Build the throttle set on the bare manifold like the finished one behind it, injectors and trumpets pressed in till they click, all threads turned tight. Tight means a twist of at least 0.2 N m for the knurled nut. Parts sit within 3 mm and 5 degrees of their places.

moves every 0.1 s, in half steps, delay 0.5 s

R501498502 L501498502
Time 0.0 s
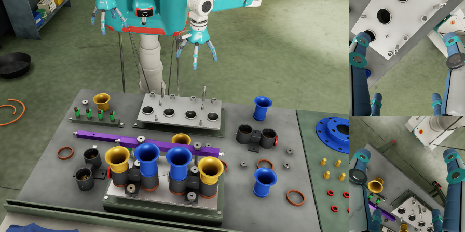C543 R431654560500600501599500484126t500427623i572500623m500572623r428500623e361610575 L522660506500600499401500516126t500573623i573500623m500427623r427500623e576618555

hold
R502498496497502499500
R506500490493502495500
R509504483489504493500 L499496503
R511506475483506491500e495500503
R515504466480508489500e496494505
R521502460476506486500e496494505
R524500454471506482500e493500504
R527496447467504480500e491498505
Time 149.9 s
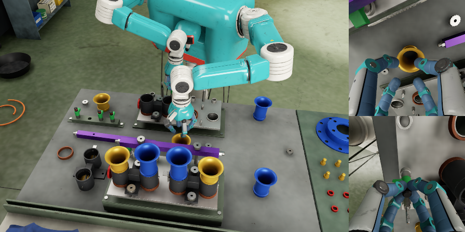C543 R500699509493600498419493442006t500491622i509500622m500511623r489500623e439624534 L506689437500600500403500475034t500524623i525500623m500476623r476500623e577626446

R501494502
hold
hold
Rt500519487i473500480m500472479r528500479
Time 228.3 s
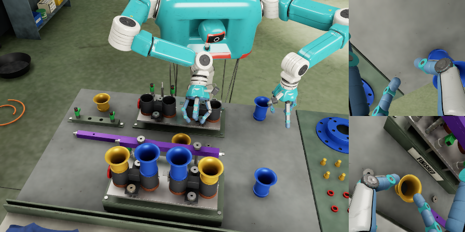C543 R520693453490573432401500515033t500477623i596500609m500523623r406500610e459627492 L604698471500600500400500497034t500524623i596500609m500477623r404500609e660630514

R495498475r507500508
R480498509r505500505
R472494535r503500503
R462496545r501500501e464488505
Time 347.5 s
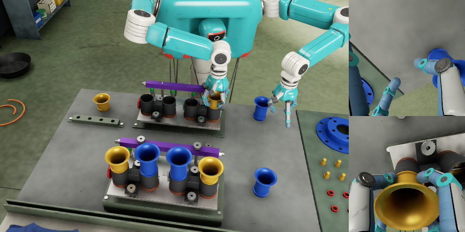C543 R540693477500600499455501590044t500473622i528500622m500531622r470500622e472621492 L604698471500600500400500497034t500524623i596500609m500477623r404500609e660629514

R498494501
hold
R498494501
hold
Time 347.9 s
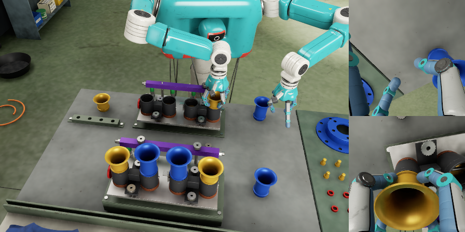C543 R540693477500600499455500589044t500473622i528500622m500530622r470500622e472621492 L604698471500600500400500497034t500524623i596500609m500477623r404500609e660629514

hold
Lt500502501i499500501m500497501r501500501
Lt500514504i494500505m500486504r506500505
Lt500529504i485500510m500468504r514500510
Lt500541499i480500512m500458499r520500512
Lt500532497i483500510m500464496r518500510
Lt500521496
hold
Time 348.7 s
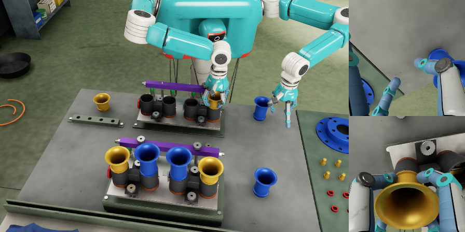C543 R540692476500600500455500589044t500473622i528500622m500530622r470500622e472621492 L604698471500600500400500497037t500525624i596500609m500475624r404500609e660629514

Li497500501
hold
Rt500520492i472500487m500471487r529500487 L499496505t500491500i491500500m500508500r509500500
Rt500499500i499500500m500499500r501500500 L494492510t500488500i488500500m500512500r512500500
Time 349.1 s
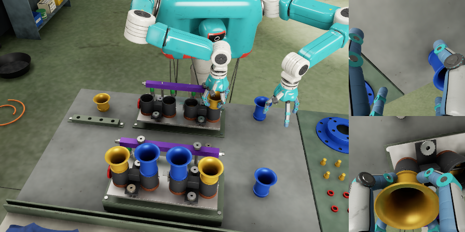C543 R540692476500600500455500589044t500473622i528500622m500530622r470500622e472621492 L604698471500600500400500497121t500567625i576500622m500433625r424500622e660629514

Rt500499500i501500500m500501500r499500500 L489488518500498500500t500489499i490500499m500510499r510500499
Rt500498500i502500500m500502500r498500500 L486488524500496500500t500492499i491500499m500509499r510500499
Rt500497500i503500500m500502500r498500500 L483488531500496500500t500494499i490500499m500510499r511500499
Rt500492500i509500500m500507500r494500500 L478488538500496500500t500495500i489500500m500511500r511500500
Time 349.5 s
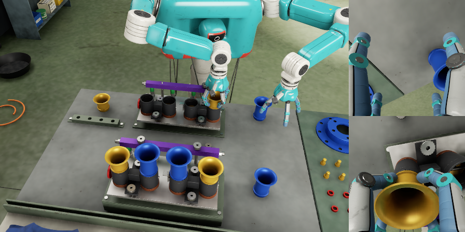C543 R540692476500600500455500589044t500473622i528500622m500530622r470500622e472621492 L604698471500600500400500497126t500572623i572500624m500428624r428500623e660629514

Rt500485501i515500501m500515500r484500500 L476490542500494500500t500495500i495500500m500505500r505500500
Rt500487501i514500500m500512500r487500500 L475496545500494500500t500494500i496500500m500505500r504500500
Rt500491500i509500500 L477500544500496500500t500503500i497500500r504500500
Rr497500500 L480504537500496500500t500498501i488500500m500511500r512500500
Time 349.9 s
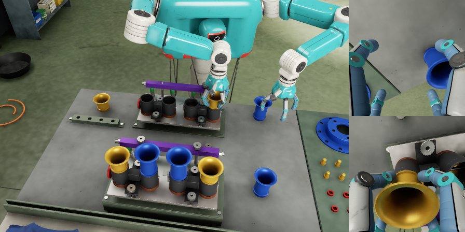C543 R540692476500600500455500589051t500470622i531500623m500533623r467500623e472621492 L602696475500600500400500495103t500558623i558500623m500442623r442500623e661628515

L483504531500496500500t500497500i499500500m500501500r501500500
L486504524t500495500i497500500m500503500r502500500
R499488503 L492502514500498500500t500497500i504500500m500496500r495500500
R499472503 L497500506
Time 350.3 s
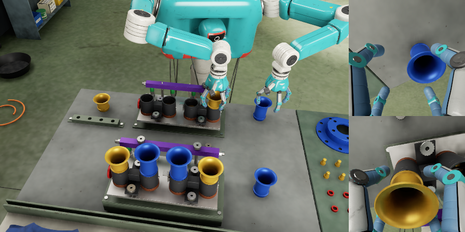C543 R540692476500600500455500589077t500455623i544500623m500545623r454500623e471621492 L596695484500600500400500492088t500552623i550500623m500450623r450500623e660627515

R499452503 Lt500499500
R499434503
R487434501 L501496502
R468448498
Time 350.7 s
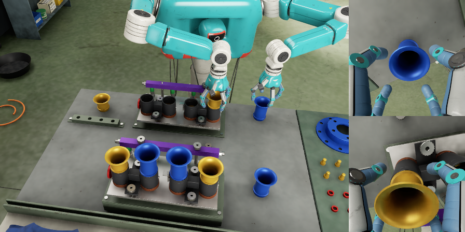C543 R540692476499600500455500589080t500453623i547500623m500547623r453500623e471620492 L593697489500600500401500489082t500549623i545500623m500455623r455500623e660628514

R447466496
R424484493e432488510
R409498490e420492514
R399504489
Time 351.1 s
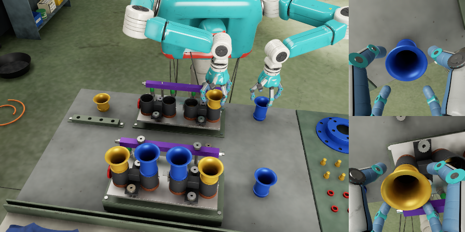C543 R539681476500600499455500589080t500453623i547500623m500547623r453500623e469614493 L593697490500600500401500489083t500548623i548500623m500452623r452500623e660628514

R396508489
R398514488
R399518489
R399520489
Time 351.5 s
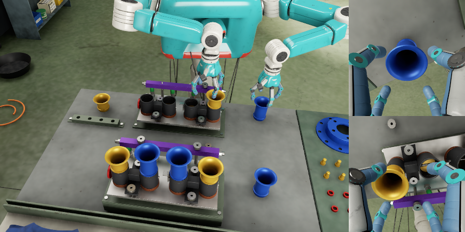C543 R526675475500600500455500589080t500453623i547500623m500547623r453500623e455611495 L593697490500600500401500489083t500548623i548500623m500452623r452500623e660628514

R399522489
R399522489
R399524489
R399526489e446510543
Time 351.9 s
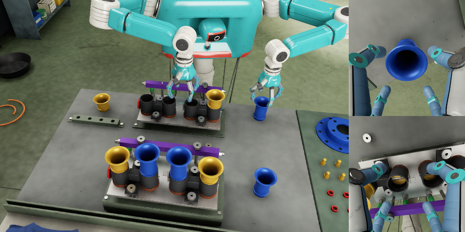C543 R503678472500600500455500590080t500453623i547500623m500547623r453500623e436613502 L593697490500600500401500489083t500548623i548500623m500452623r452500623e660628514

R402526490500500500500e454508541
R411524489e461510537
R426522492e472510528
R444516495
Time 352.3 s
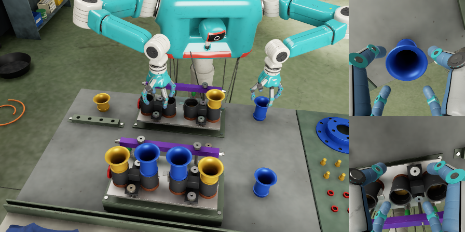C543 R481684469500600500455500589080t500453623i547500623m500547623r453500623e421616510 L593697490500600500401500489083t500548623i548500623m500452623r452500623e660628514

R466508497
hold
R498498501
hold
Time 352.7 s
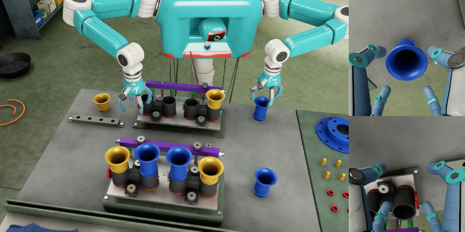C543 R460690467500600500455500589080t500453623i547500623m500547623r453500623e412618519 L593697490500600500401500489083t500548623i548500623m500452623r452500623e660628514

hold
hold
hold
L501498502
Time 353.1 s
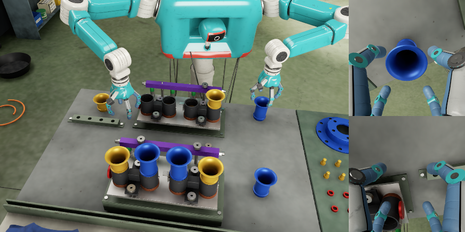C543 R454692466500600500455500589080t500453623i547500623m500547623r453500623e410619520 L593697490500600500401500489083t500548623i548500623m500452623r452500623e660628514

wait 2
L499510503
L499522503
L500534500
L500540500t500496500i496500500m500504500r504500500
L499540503t500493500i494500500m500507500r507500500
L501536502t500491499i486500499m500514499r514500499
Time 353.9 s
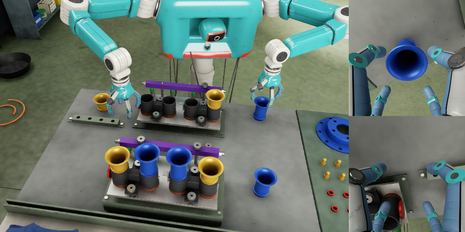C543 R454692466500600500455500589080t500453623i547500623m500547623r453500623e410619520 L593698490500600500401500489083t500548623i548500623m500452623r452500623e660628514

L500526500t500498500i497500500m500502500r503500500e495510496
L498518501t500492500i492500500m500507500r507500500
L499508503t500488500i489500500m500511500r511500500
Lt500488500m500512500
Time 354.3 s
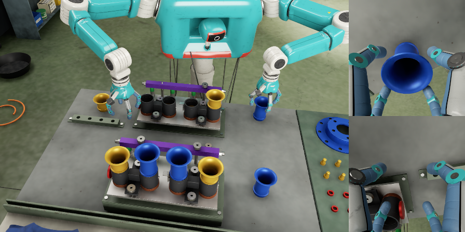C543 R454692466500600500455500589080t500453623i547500623m500547623r453500623e410619520 L593707490500600500401500489077t500545623i545500623m500455623r455500623e659633513

L501498502t500488497i482500495m500518495r518500495
Lt500475488i465500481m500535481r535500482
Lt500464477i453500464m500546464r546500465
Lt500465477i453500463m500546464r546500464
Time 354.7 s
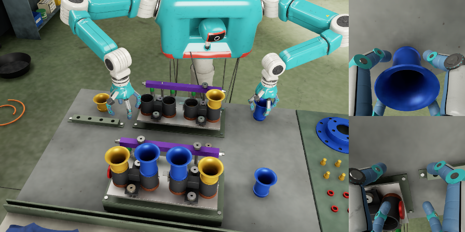C543 R454692466500600500455500589080t500453623i547500623m500547623r453500623e410619520 L593711490500600500401500489058t500535623i535500623m500464623r465500623e658635512

Li454500464r545500465
Lt500466478m500545465
hold
hold
L498482501
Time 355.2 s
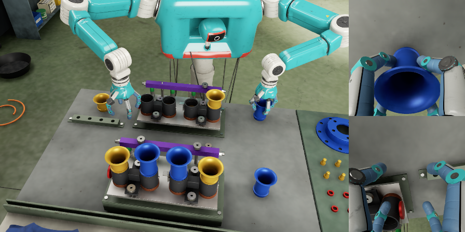C543 R454692466500600500455500589080t500453623i547500623m500547623r453500623e410619520 L593712490500600500401500489044t500528622i529500622m500471622r472500622e658636512

L494464501
L481446499500498500500
L466436497500494500500
L448428493500492500500
L438424492500492500500
L433422493500494500500
L433422493500494500500
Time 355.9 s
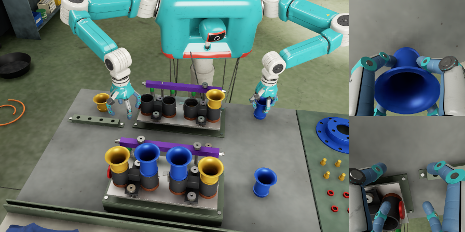C543 R454692466500600500455500589080t500453623i547500623m500547623r453500623e410619520 L592707489500600500401500488044t500528622i529500622m500471622r472500622e657632512

L433424493499492498500
L431424494499492498500
L430424492500492500500e434456483
L429428493501492502500
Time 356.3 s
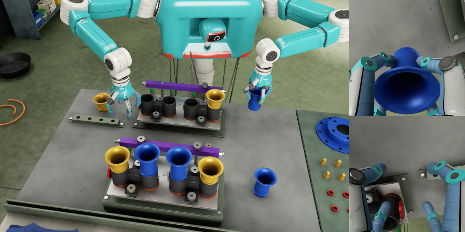C543 R454692466500600500455500589080t500453623i547500623m500547623r453500623e410619520 L580691488500600500401500483044t500528622i529500622m500471622r472500622e648625506

L421440491500492500500
L412458488500494500500
L406478490498494501500
L402494490498492501500
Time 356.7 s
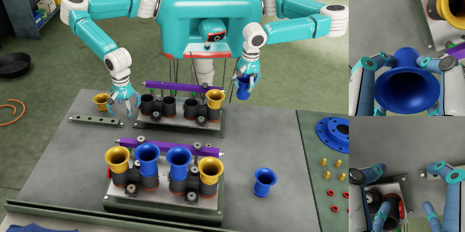C543 R454692466500600500455500589080t500453623i547500623m500547623r453500623e410619520 L565675486500600500402500478044t500528622i529500622m500471622r472500622e634617501

L406514490500492500500
L413534490500494500500
L429546493498494501500
L440550496498494501500
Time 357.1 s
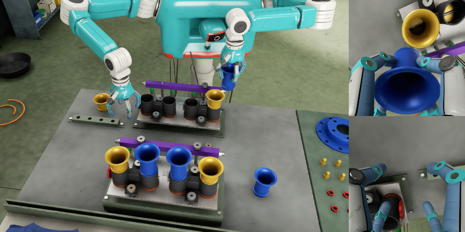C543 R454692466500600500455500589080t500453623i547500623m500547623r453500623e410619520 L547664484500600501404500472044t500528622i529500622m500471622r472500622e615612498

L451552496498496501500i455500466m500545467
L465550495501498502500
L485514497
L498500504
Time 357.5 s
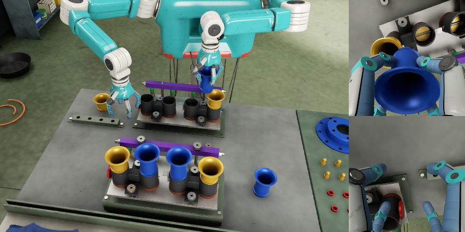C543 R454692466500600500455500589080t500453623i547500623m500547623r453500623e410619520 L527669481501600501406501467044t500528622i528500621m500471621r472500622e596616497

hold
L500496500
hold
hold
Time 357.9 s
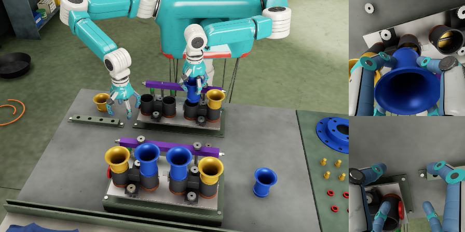C543 R454692466500600500455500589080t500453623i547500623m500547623r453500623e410619520 L518678480501600501407501464044t500528622i528500621m500471621r472500622e588621498

hold
L501494502
hold
hold
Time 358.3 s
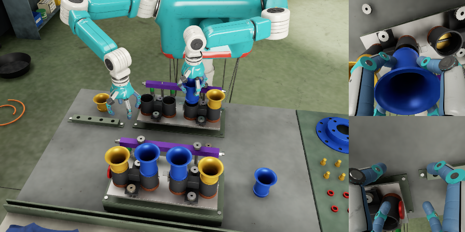C543 R454692466500600500455500589080t500453623i547500623m500547623r453500623e410619520 L518678480500600500407500464044t500528622i528500621m500471621r472500622e588621498

hold
L499500503499498503500
L499504503501498506500
L501504502501500506500
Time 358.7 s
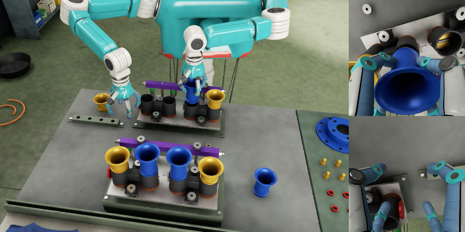C543 R454692466500600500455500589080t500453623i547500623m500547623r453500623e410619520 L518678480500600500407500464044t500528622i528500621m500471621r472500622e588621498

L500506504501500506500
L499510503
L501514502501500502500
L501516502
L499516503
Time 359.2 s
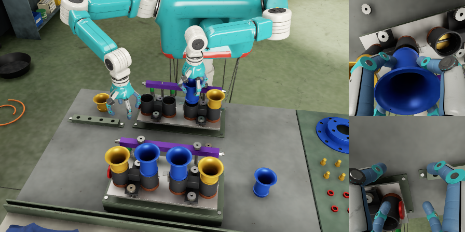C543 R454692466500600500455500589080t500453623i547500623m500547623r453500623e410619520 L518679480497600501407498463044t500528622i528500621m500471621r472500622e590622497

L499516503
L499516503
L499522503
L499528503
